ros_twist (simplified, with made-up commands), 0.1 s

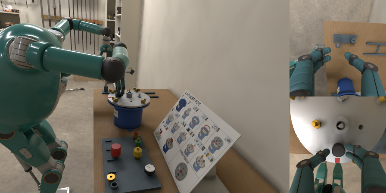R 434 -65 195, 1 -1 -100, 10 -99 1, 39, tips 0 -29 146, 12 27 146, -12 28 147. L 395 423 249, 1 0 -100, 100 -1 1, 34, tips 0 26 145, 12 -25 147, -12 -25 146. Base. Camera 296 -1024 561, 27 89 -37, 96 -26 9

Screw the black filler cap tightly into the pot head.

right_twist: {linear: {x: -0.004, y: -0.002, z: -0.011}, angular: {x: -0.05, y: -0.04, z: 2.10}}
right_gripper: {position: 0.039}
right_thumb: {thumb_x: 0.000, thumb_y: 0.000, thumb_z: 0.000}
right_index: {index_x: 0.000, index_y: 0.000, index_z: 0.000}
right_middle: {middle_x: 0.000, middle_y: 0.000, middle_z: 0.000}
left_twist: {linear: {x: 0.000, y: 0.000, z: 0.000}, angular: {x: 0.00, y: 0.00, z: 0.00}}
left_gripper: {position: 0.034}
left_thumb: {thumb_x: 0.000, thumb_y: 0.000, thumb_z: 0.000}
left_index: {index_x: 0.000, index_y: 0.000, index_z: 0.000}
left_middle: {middle_x: 0.000, middle_y: 0.000, middle_z: 0.000}
cmd_vel: {linear: {x: 0.000, y: 0.000}, angular: {z: 0.00}}
